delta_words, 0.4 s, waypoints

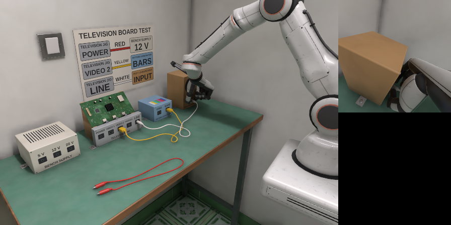R 126 473 1180, -19 96 18, 69 0 73, 8, tips 25 45 155, 25 89 157, 9 61 105, -14 57 94, -31 56 84. Base. Camera 508, 0 41 91, 100 0 0

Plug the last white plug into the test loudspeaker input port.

R right 7 up 23 near 14 close 1t500500500i500500500m500500501r500500500l501499500
